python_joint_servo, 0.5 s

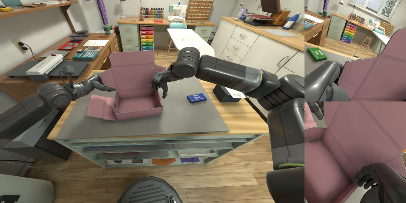R joints 101 45 -82 111 70 -72 44, 527 -119 116, -1 -1 -100, 91 42 -1, 56, tips 15 11 125, 21 82 126, 4 83 126, -13 84 122, -28 85 110. L joints 69 54 -59 108 62 -34 83, 590 114 130, 15 -85 -50, -99 -15 -3, 37, tips 15 -21 124, 21 -73 125, 4 -73 125, -12 -73 122, -28 -75 109. Torso joints 186. Base. Head -9 39. Camera 157 -13 466, 66 -12 -74, -16 -99 3
right.servo_j([1.762, 0.782, -1.426, 1.939, 1.216, -1.254, 0.767])
right.gripper.move(0.056)
right.move_thumb(0.015, 0.011, 0.125)
right.move_index(0.021, 0.082, 0.126)
right.move_middle(0.004, 0.083, 0.126)
right.move_ring(-0.013, 0.084, 0.122)
right.move_little(-0.028, 0.085, 0.110)
left.servo_j([1.210, 0.943, -1.034, 1.878, 1.082, -0.591, 1.452])
left.gripper.move(0.037)
left.move_thumb(0.015, -0.021, 0.124)
left.move_index(0.021, -0.073, 0.125)
left.move_middle(0.004, -0.073, 0.125)
left.move_ring(-0.012, -0.073, 0.122)
left.move_little(-0.028, -0.075, 0.109)
torso.move(0.186)
base.move(0.000, 0.000, 0.000)
head.move(-0.159, 0.677)

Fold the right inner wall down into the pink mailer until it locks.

right.servo_j([1.771, 0.706, -1.482, 1.988, 1.030, -1.456, 1.254])
right.gripper.move(0.057)
right.move_index(0.021, 0.083, 0.126)
left.servo_j([1.207, 0.942, -1.036, 1.875, 1.081, -0.588, 1.451])
torso.move(0.187)
